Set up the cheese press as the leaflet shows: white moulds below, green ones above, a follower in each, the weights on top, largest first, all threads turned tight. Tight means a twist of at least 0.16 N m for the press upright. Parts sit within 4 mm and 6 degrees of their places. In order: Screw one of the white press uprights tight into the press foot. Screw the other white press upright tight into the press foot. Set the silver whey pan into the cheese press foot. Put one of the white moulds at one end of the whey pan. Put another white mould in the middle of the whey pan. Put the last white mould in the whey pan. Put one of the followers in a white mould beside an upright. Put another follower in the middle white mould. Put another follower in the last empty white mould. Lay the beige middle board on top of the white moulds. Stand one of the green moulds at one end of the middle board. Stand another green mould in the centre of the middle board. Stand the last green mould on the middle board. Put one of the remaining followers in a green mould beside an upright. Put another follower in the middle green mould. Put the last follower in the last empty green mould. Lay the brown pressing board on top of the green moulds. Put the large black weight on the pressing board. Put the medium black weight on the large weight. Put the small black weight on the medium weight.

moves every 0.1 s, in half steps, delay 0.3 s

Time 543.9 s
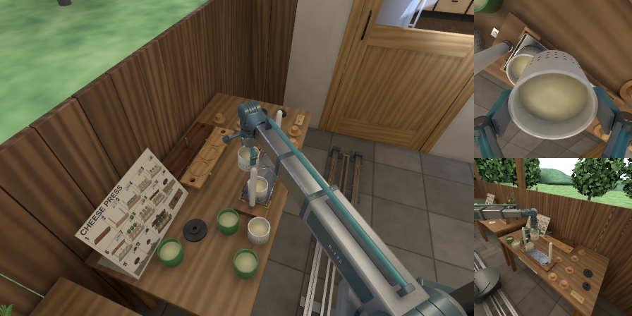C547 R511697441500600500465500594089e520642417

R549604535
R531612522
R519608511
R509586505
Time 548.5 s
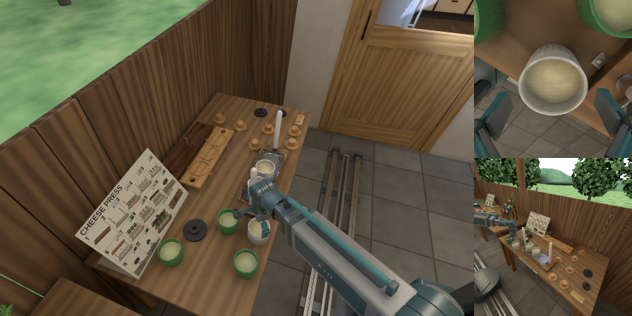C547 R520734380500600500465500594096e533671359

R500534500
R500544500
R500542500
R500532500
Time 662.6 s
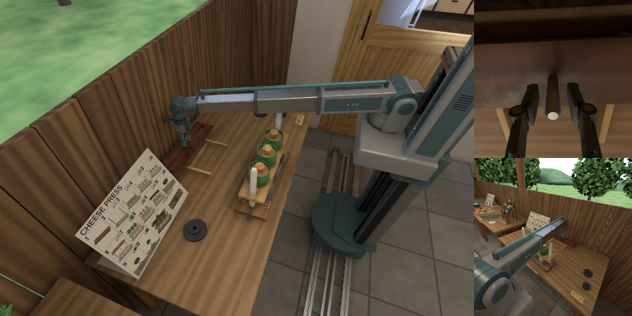C547 R426734501500600500533500594036e451674498

hold
hold
hold
R500486500
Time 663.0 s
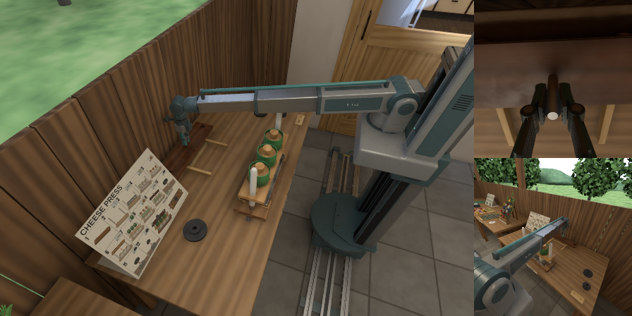C547 R426734501500600500533501594016e451674499

R500470500
R504442498
R512420495
R532398488
R554390480
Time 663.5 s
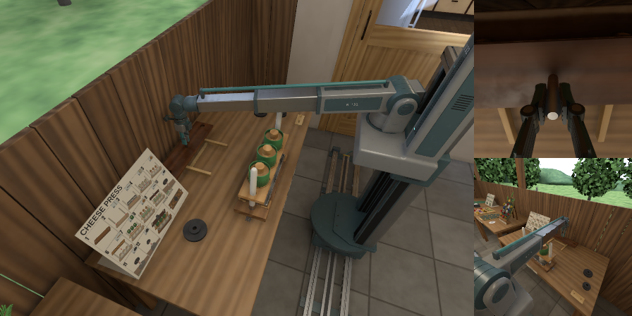C547 R426732501500600499533500594016e451673499

R574390472
R587398467
R594406465
R598412463
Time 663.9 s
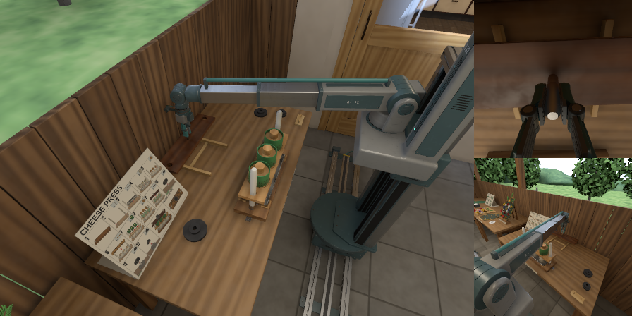C547 R433715498500600500534500594016e456659497

R601418463
R604420463
R605424461
R606424460
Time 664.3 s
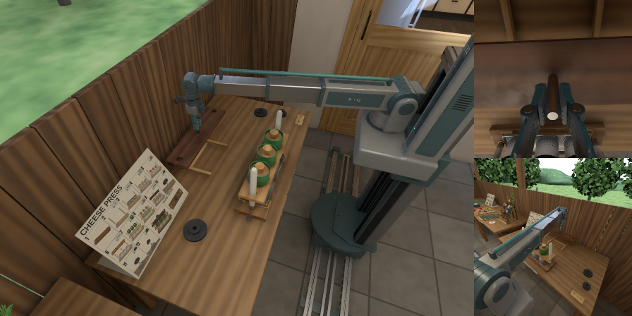C547 R447701493500600500533500594016e472644491

R608426458
R609428459
R609428459
R608428458
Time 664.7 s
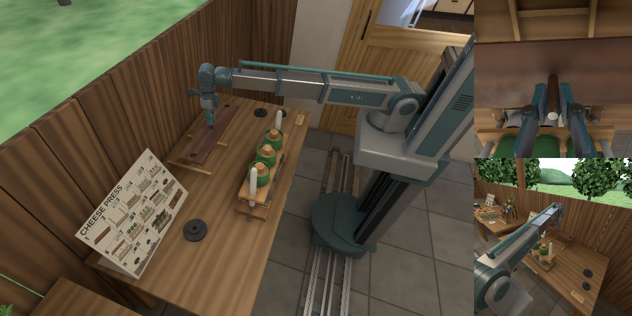C547 R468685485500600500533500594016e491632485

R606428457
R607430455
R609434454
R608438448
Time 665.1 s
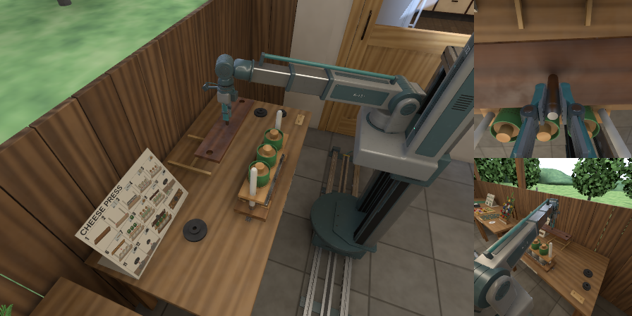C547 R487673477500600500533500594016e510622479

R608450440
R607466431
R605484430
R599496435
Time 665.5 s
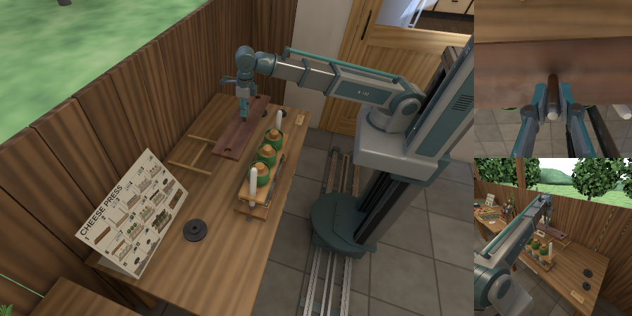C547 R507662469500600500534500594016e529613472

R576506449
R551510465
R524508481
hold
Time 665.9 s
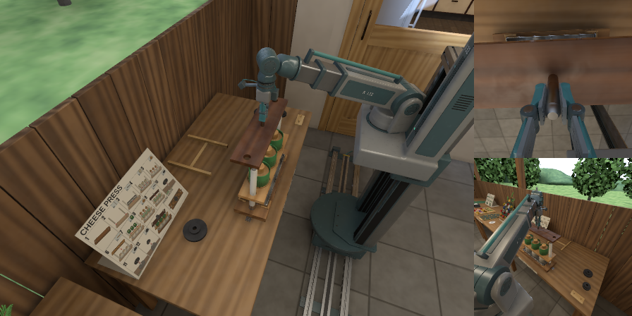C547 R525659457500600500534500594016e547610462

hold
hold
R502508501
R502520501
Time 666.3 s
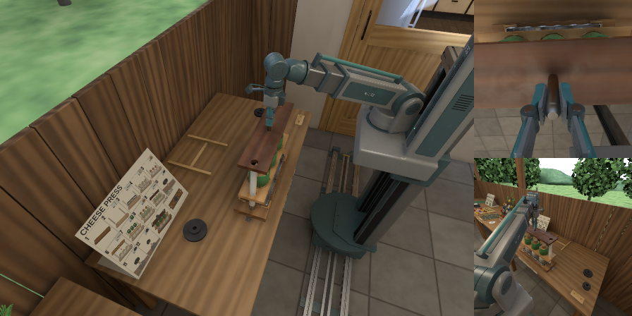C547 R530661453500600500533501594016e553612458

R502528501
R502528501
R502526501
R500528500
R500542500
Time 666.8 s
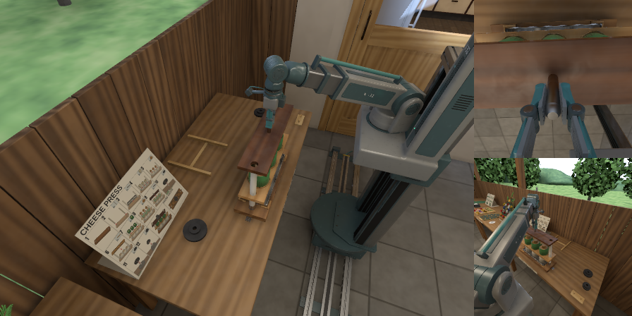C547 R530664453500600499533501594016e553615458

R500556500
R500558500
R502550501
R500536500
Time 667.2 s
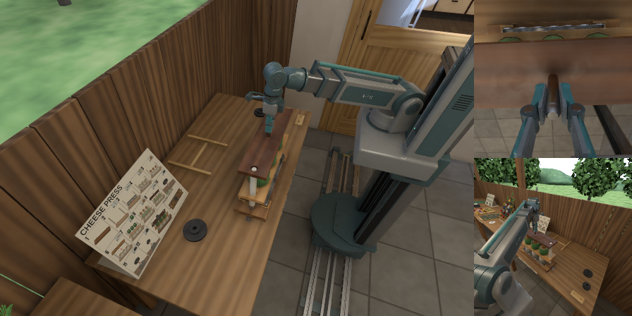C547 R530671454500600499533501594016e553620458

R500526500500500500520
hold
hold
hold
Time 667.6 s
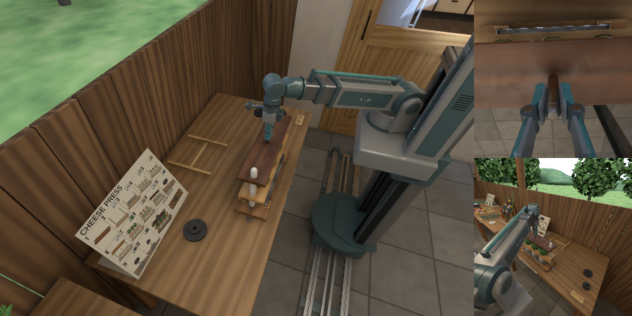C547 R530680454500600499533501594016e554628459

hold
hold
hold
hold
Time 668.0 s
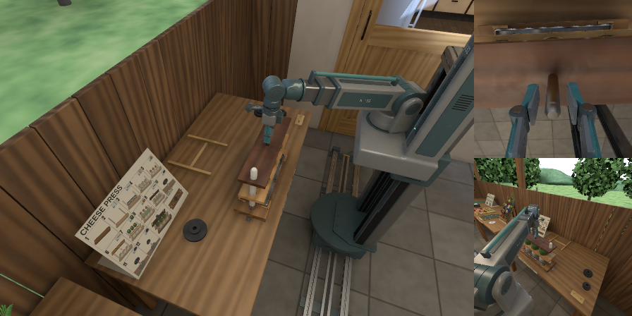C547 R530682454500600499533501594035e554630458

R500488500
R500472500
R500442500
R500418500
R492410503
R481422507500500500526
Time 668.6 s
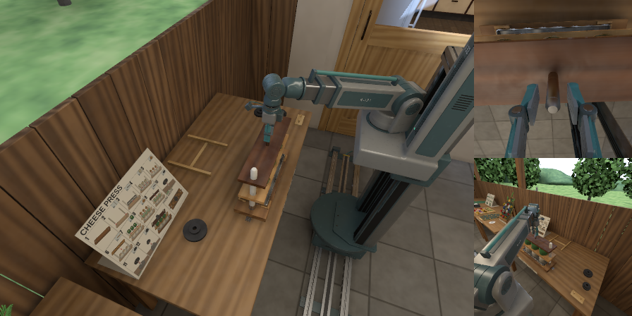C547 R530679454500600499533501594036e554628458

R459462514
R441508520
R431554525
R434582528
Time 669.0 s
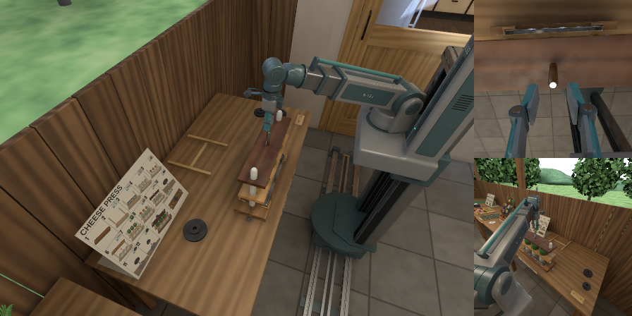C547 R528665454500600499533501594036e552616459

R443594533
R453588533
R465568528
R476546519
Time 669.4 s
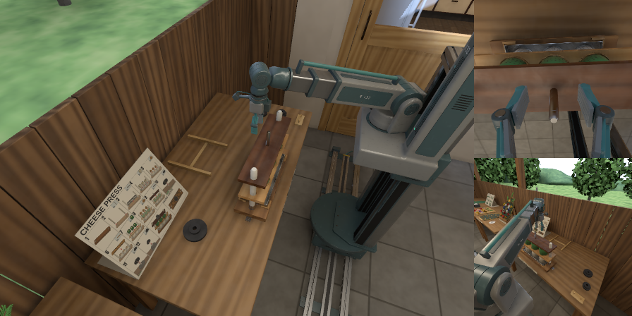C547 R516674459500600499533501594062e541621462

R488524511
hold
R499502502
hold
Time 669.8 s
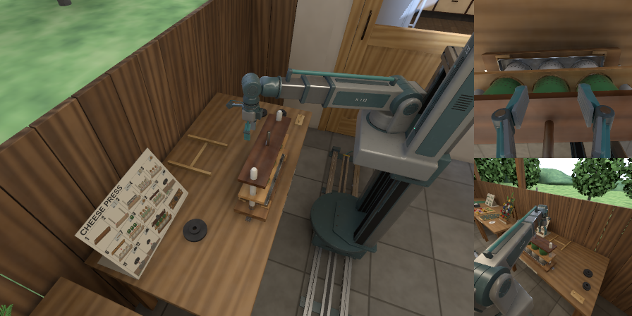C547 R510686463500600499533501594062e535632466

hold
B500502500
B500508500
B500518500
B500529500
B501538500
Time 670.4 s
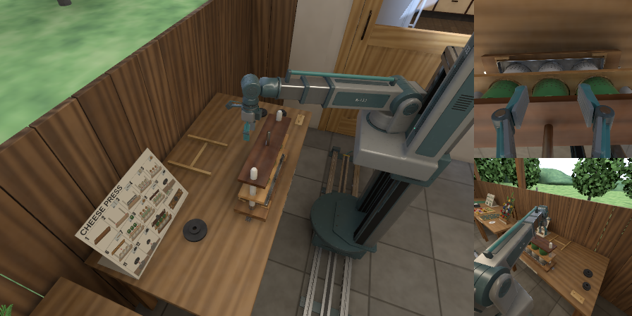C547 R510686464500600499533501594062e534633466

B501546499
B500552499
B500558499
B501563500
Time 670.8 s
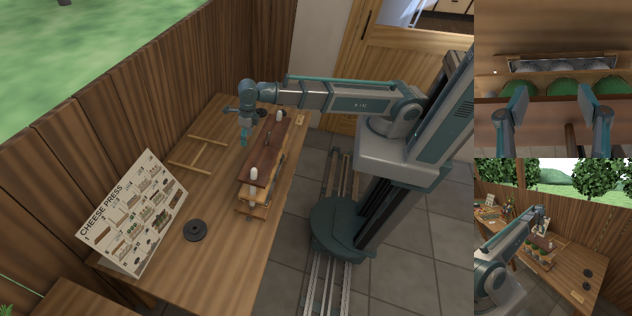C547 R506686453500600499533501594062e531633456

B501567500
B500569499
B500569499
B501568499
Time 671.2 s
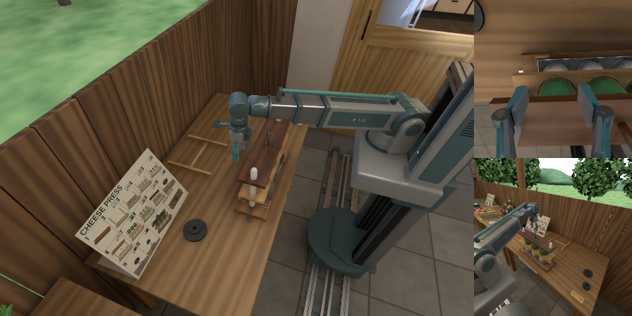C547 R498686430500600499534501594062e522633433

B501566500
B500562500
B500557500
B500551499
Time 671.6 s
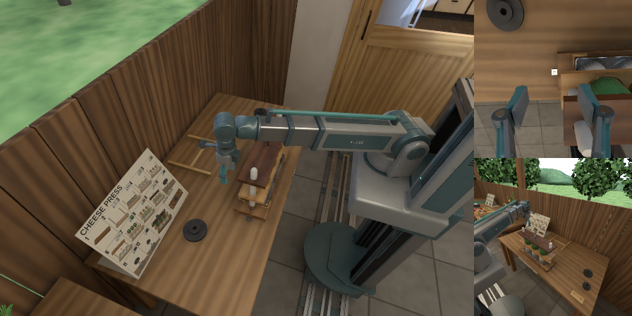C547 R489686405500600500534501594062e512633405

B500543499
B500535499
B500526500
B500517500
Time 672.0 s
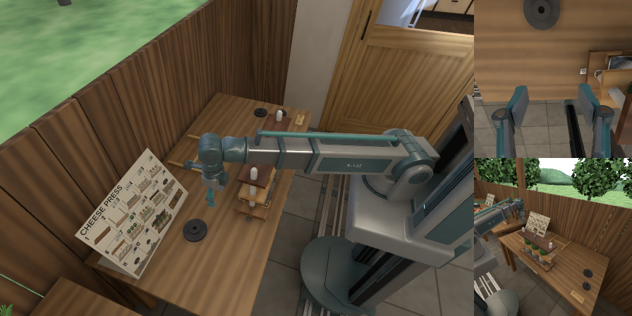C547 R480686381500600500534500594062e504633381

hold
hold
hold
hold
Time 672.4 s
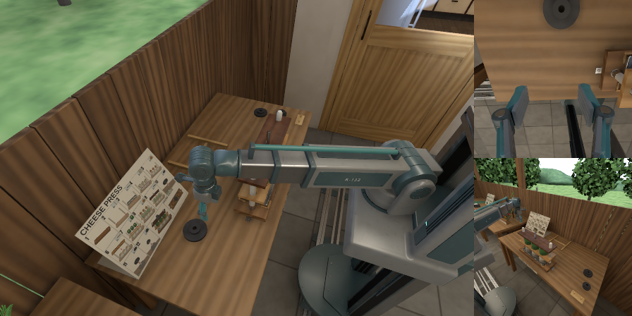C547 R475686367500600500534500594062e500633370

hold
hold
hold
R495512503
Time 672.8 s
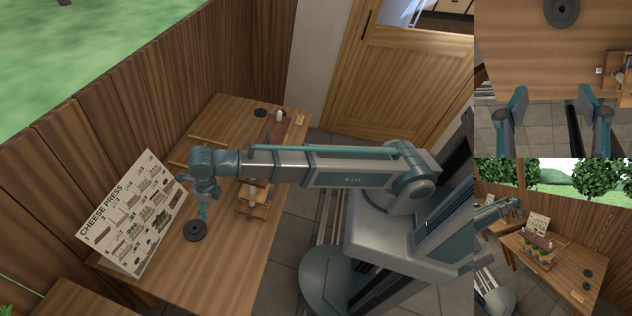C547 R475686367500600499534501594062e500633370

R488530508
R477558517
R468582522
R460602529
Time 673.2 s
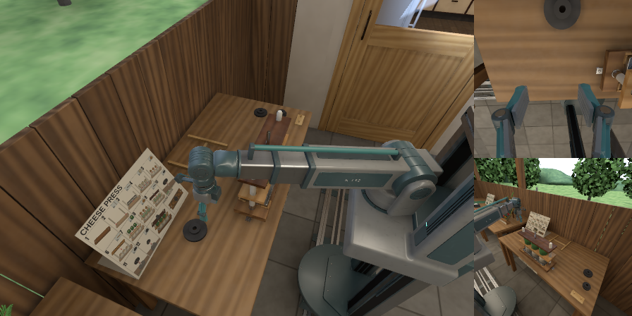C547 R475687367500600499534501594062e500633370

R455612530
R453616533
R453616533
R453616533
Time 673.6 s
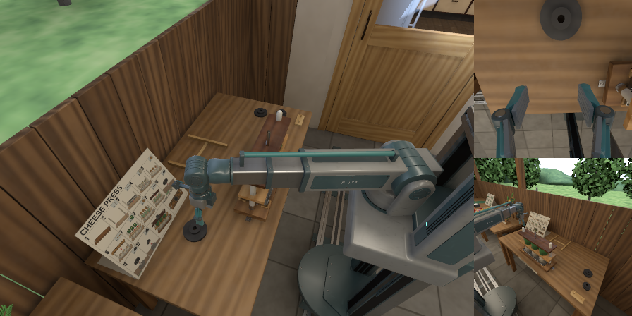C547 R469702372500600499534501594062e495644373

R453614533
R454612532
R458602530502498501500
R468580522
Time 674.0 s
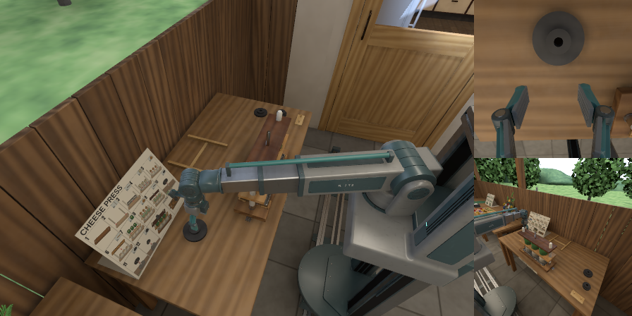C547 R462721377500600499534501594062e486662378

R478554516
R489528509
R495512503
hold
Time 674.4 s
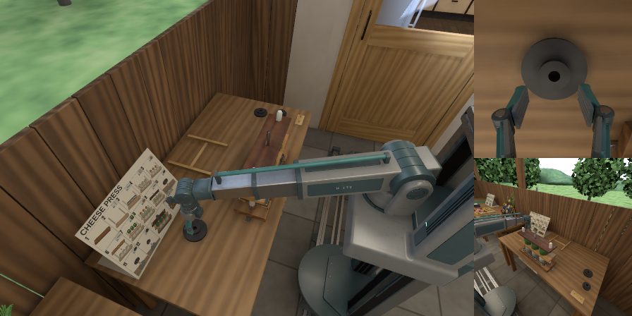C547 R453741382500600500533500594062e479678382

hold
hold
R503512500
R503524500
R503534500
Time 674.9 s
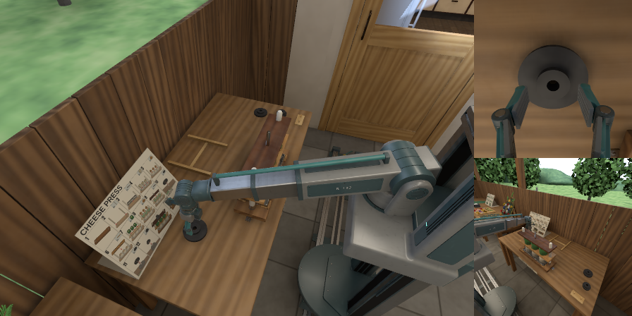C547 R452743383500600500533500594062e477681383

R500534500
R500522500
hold
R500502500
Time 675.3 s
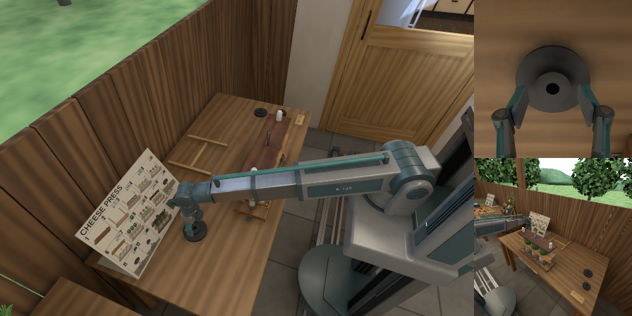C547 R453746383500600500533500594062e477684383

R500502500501500498460
R500502500501500498460
R500500500500500500460
hold
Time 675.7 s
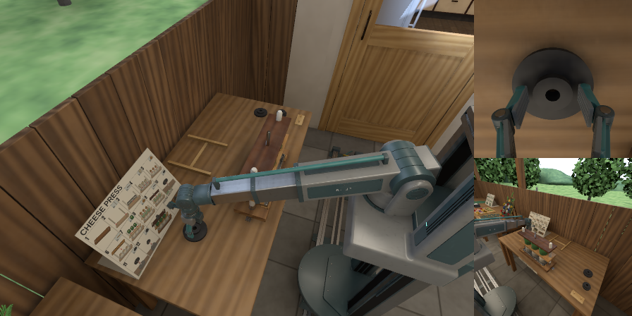C547 R453749383500600500533500594062e477686383

R500500500500500500460
R500500500500500500490
R500500500500500500490
R500500500500502500490
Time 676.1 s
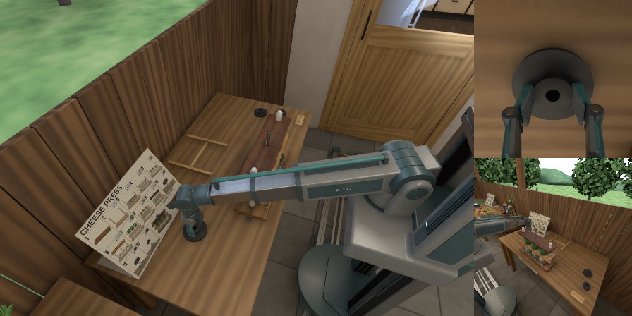C547 R453750383500600500533500594047e477686383

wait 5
R500486503
R503470508
R514440523
R526416541
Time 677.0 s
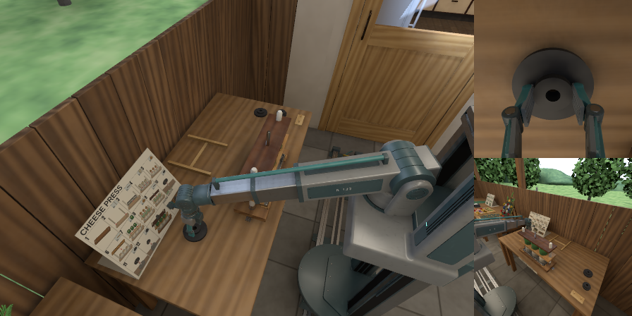C547 R453750383500600500534500594046e477686383

R537394555
R540390564
R542388568
R542392568
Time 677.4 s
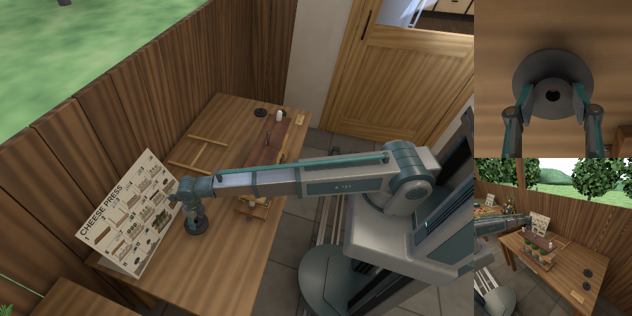C547 R455740388500600500534500594046e479679386

R545394568
R549396569
R553398567
R556398567
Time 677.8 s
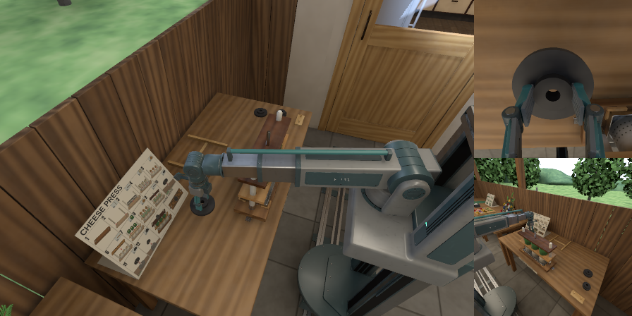C547 R463720400500600500534500594046e487663396

R557400565
R561400564
R566402562
R570404560
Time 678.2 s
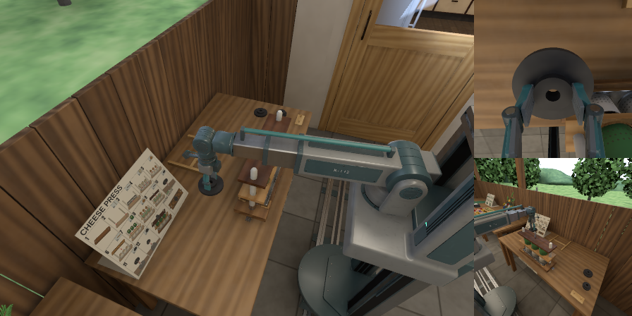C547 R471705410500600500534500594046e496648406

R573406560
R575410560
R581412559
R584418559
